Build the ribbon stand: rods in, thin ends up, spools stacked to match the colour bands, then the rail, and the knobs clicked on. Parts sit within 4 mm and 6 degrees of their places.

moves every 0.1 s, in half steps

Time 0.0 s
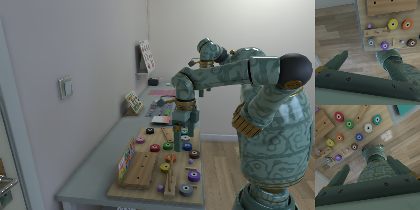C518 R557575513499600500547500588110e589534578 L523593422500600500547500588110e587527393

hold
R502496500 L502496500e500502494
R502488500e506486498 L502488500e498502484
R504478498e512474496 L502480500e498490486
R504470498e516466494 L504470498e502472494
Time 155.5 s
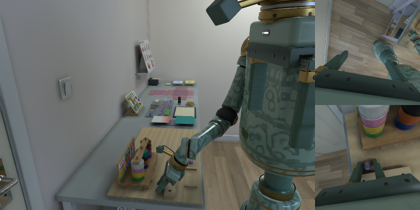C518 R497648430446584507514501599031e575592480 L540530318500600500500500600110e611463315

R500500500500500500480
hold
hold
hold
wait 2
R500478502
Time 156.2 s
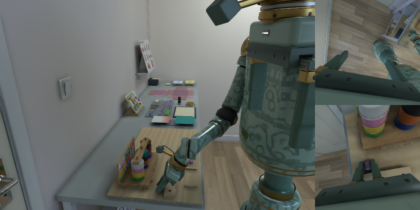C518 R497647430446584507514501599021e575592480 L540530318500600500500500600110e611463315

R498454504
R488432508
R476420513
R462416519e476490497
R453418525e466486497
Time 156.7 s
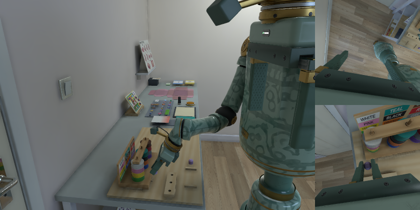C518 R490627434446584507514501599021e574592479 L540530318500600500500500600110e611463315

R447422529e460482495
R443428531e456476495
R443440533e456474497
R447452529e458476501
R465478521
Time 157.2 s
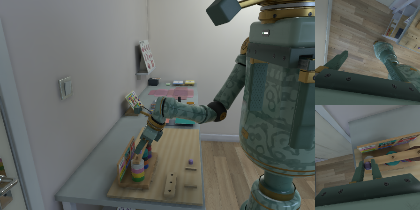C518 R476611442447584507514501599021e563586479 L540530318500600500500500600110e611463315

R482500510500502500500
R492508506
R498506502
hold
R502504500
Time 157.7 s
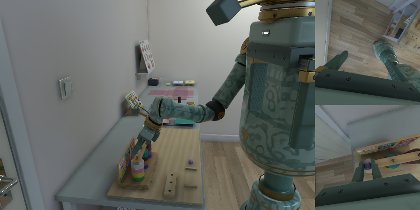C518 R474613443447584508515501599021e561585480 L540530318500600500500500600110e611463315

hold
R500502500
hold
hold
hold
R500508500
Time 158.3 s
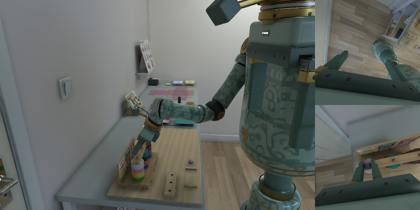C518 R474613443447584508515501599021e561585480 L540530318500600500500500600110e611463315

R500516500502498502500
R500516500
R500512500500500502500
R500510500
R500510500
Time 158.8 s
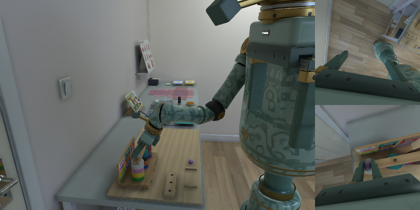C518 R474617443446584508515500599021e562585481 L540530318500600500500500600110e611463315

hold
R500502500
hold
hold
R502504500
R502510500
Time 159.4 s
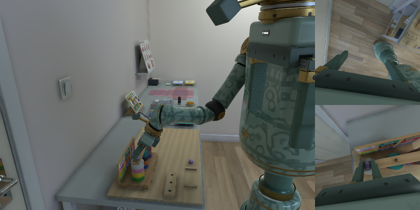C518 R474619443446584508515500599021e562585481 L540530318500600500500500600110e611463315

R502518502
R502520502
R502524502
hold
R500512504
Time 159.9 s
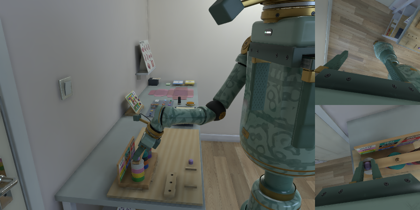C518 R474619443444583508515501599021e562586482 L541530318500600500500500600110e611463315

R500502504
R500500502
hold
hold
hold
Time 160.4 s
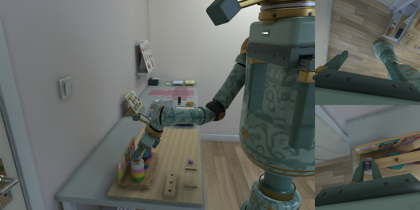C518 R474619443446584508515500599021e562586481 L540530318500600500500500600110e611463315

R500504502
R500516502
R502530502
R502532502
hold
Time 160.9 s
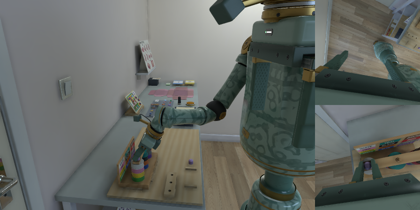C518 R474620443444582508515500599021e562586481 L541530318500600500500500600110e611463315

R500512504e496500506
R500498504
R500494504
hold
hold
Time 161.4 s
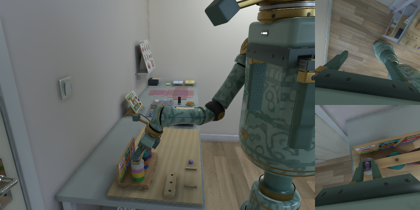C518 R474620443446584508515501599021e562586482 L540530318500600500500500600110e611464315

hold
R500498500500500500500
hold
hold
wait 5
R500498500500500500512
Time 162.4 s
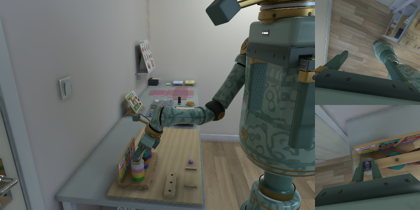C518 R474620443446584507515501599021e562586482 L540530318500600500500500600110e611463315

hold
R502498500
R502498502
hold
hold
R502500500
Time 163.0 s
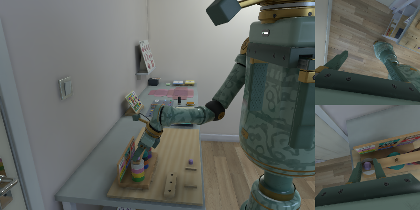C518 R474619443446584507515501599033e562586482 L540530318500600500500500600110e611464315

R514490500
R534472497
R558466507502498500500
R579474524502496500500
R589488538500496498500
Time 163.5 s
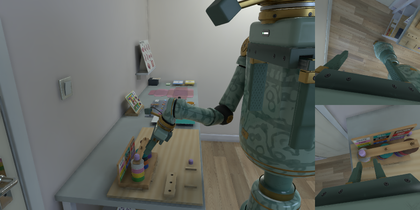C518 R488613446446584507513500599033e572591483 L540530318500600501500499600110e611464315

R589502548500494498500e575532546
R587514552500492498500e576526562
R583522554500492500503e580518568
R581528556502494500500e580510572
R579532556502494498500e576500578
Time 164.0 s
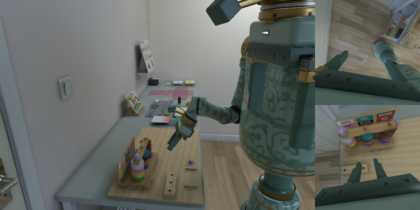C518 R511618460445584503506500600036e593597499 L540530318500600501500499600110e611463315

R579538556500494498500e574490586
R575542556500492498500
R571548554500492498500
R565554552500494500500
R553556541500494500500
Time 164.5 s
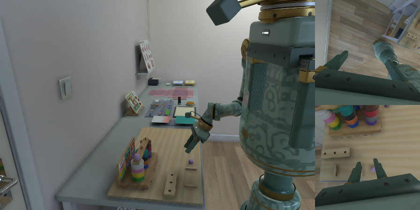C518 R530632475446584500500500600036e613591523 L540530318500600500500500600110e611464315

R533550523
R514534512500498498500
R504516504
hold
hold
hold
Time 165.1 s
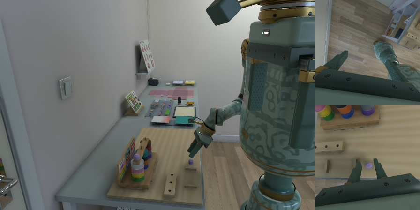C518 R533638477446584499498500600036e616588528 L540530318500600500500500600110e611464315

hold
R500520500500500500495
R500540500e494502500
R500544500e492502500
R500536500
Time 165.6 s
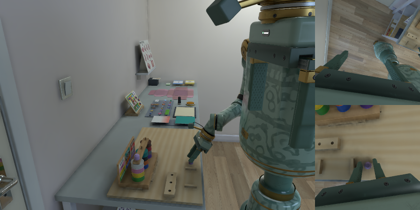C518 R533646477446584499498500600031e615588528 L540530318500600500500500600110e611464315

R500522500
R500510500
hold
hold
R500500500500500500480
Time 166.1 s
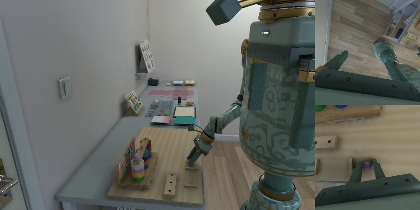C518 R533648477446584499498500600026e615588527 L540530318500600500500500600110e611464315

hold
hold
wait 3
R498478500
R492452498
R472434495500504500500
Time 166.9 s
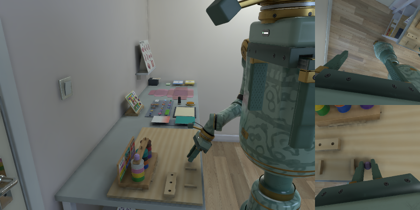C518 R532643477446584499498500600021e615588527 L540530318500600500500500600110e611464315

R450426489500508500500
R434426486502508500500e447524455
R424432482502508500500e433524448
R417440480500508500500
R415446480500508502500
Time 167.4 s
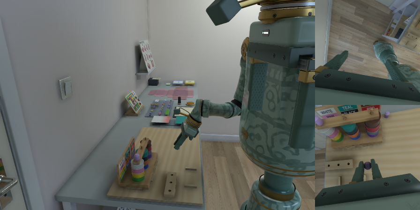C518 R514624473447585503505500600021e600594515 L540530318500600500500500600110e611463315

R411450480500508502500
R409454480500508500500
R407456480500508500500e411488448
R409462478500508502500e413480456
R413472480500506502500e421474462
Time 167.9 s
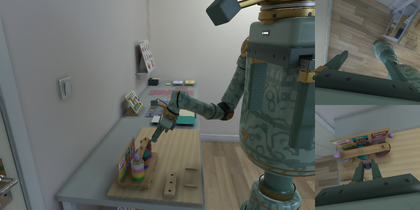C518 R489612467447585507513500599021e576593499 L540530318500600500500500600110e611464315

R422482482500506500500e431472470
R448500489
R476516497
R494516500
R500508502
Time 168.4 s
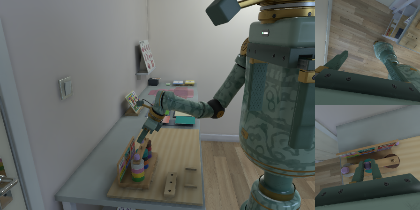C518 R477612464447585508515500599021e566588495 L540530318500600500500500600110e611464315

R502506500
hold
R500502500
R500502502
hold
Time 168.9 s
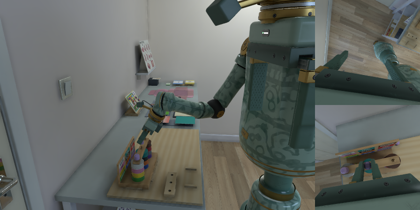C518 R477613464447585508515500599021e566588496 L540530318500600500500500600110e611464315

R502500500
hold
hold
R500508500
R500514500498500502500
R502516500
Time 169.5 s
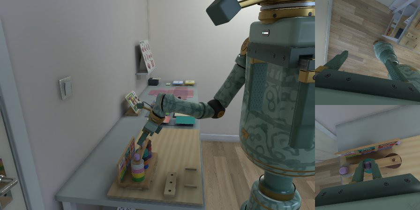C518 R477615464447584508515501599021e567589496 L540530318500600500500500600110e611464315

R502512500
R500510500
R500510500
hold
hold
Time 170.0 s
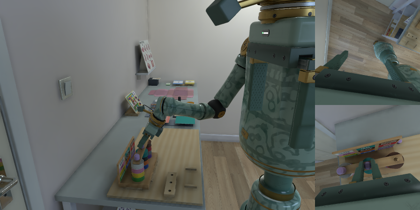C518 R477618464447584507515501599021e567589497 L540530318500600500500500600110e611464315

hold
hold
R500504500
R500512500
R500522500
R502530500
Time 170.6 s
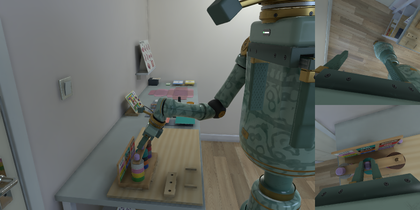C518 R477619464445583507515501599021e567589497 L540530318500600500500500600110e611463315

R502532502
hold
R500512502
R502498502
R500494502
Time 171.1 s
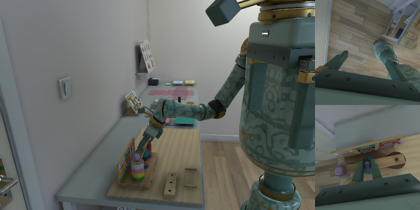C518 R477620464446584507515501599021e568589497 L540531318500600500500500600110e611464315

hold
hold
hold
R502498500
hold
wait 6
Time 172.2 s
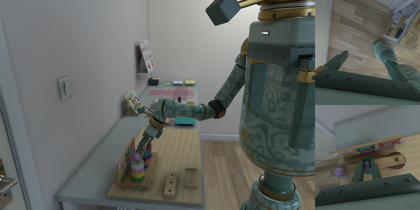C518 R477620464446584507515501599021e568589497 L540530318500600500500500600110e611464315

R500498500500500500512
hold
R502498500
R502498500500500498500
hold
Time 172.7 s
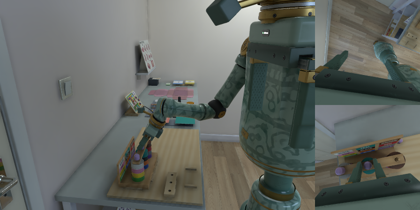C518 R477619464447584507515501599033e568589497 L540530318500600500500500600110e611464315

R502482500
R504458500
R501446522500494500500
R491450554500486500500
R484466578500478500500
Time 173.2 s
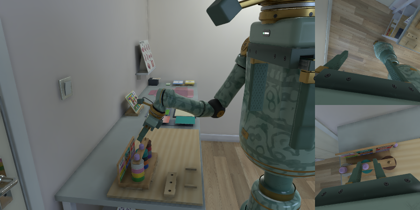C518 R477609470447584504510501599033e567588499 L540530318500600501500499600110e611464315

R482484590500476500503
R482500594500474500500
R482514590500474500500
R480526587500474500500
R478538585502474500500
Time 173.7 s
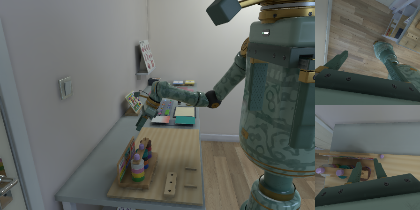C518 R472611494447584491486501599036e568583520 L540530318500600501500499600110e611464315

R476548575502474500500
R474560563500474500500
R471574543500474502500
R469584521500474502500
R472576501500478500500
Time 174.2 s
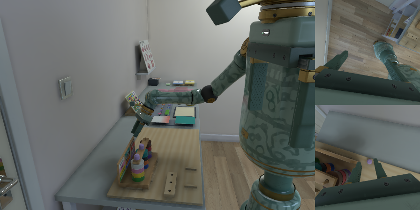C518 R464629509451584479461501592036e564578524 L540530318500600500500500600110e611464315

R480556489502486500500
R490534486
R498516492
R500506498500498500500
hold
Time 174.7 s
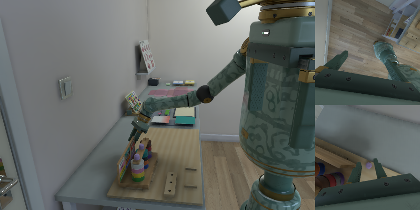C518 R461638507452584476455500589036e559577519 L540530318500600500500500600110e611464315

R500500498500500500500
hold
hold
hold
R502520500500502500495
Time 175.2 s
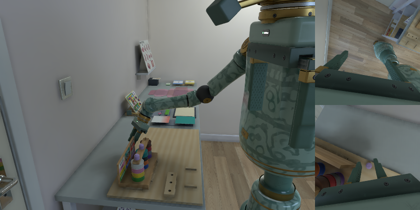C518 R461638507452584476455500589036e559577519 L540530318500600500500500600110e611464315

R504540500
R502542500
R500534502
R500522500
R502510500
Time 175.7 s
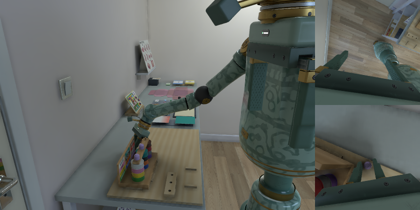C518 R461648507452584476456500590031e556577515 L540530318500600500500500600110e611464315

hold
hold
R500500500500500500480
hold
hold
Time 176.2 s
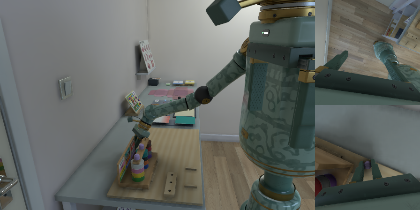C518 R462648507452584476456500590021e556577515 L540530318500600500500500600110e611464315

hold
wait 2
R504480504
R510458510500502500500
R520438511500514500500
R530426509498526500500
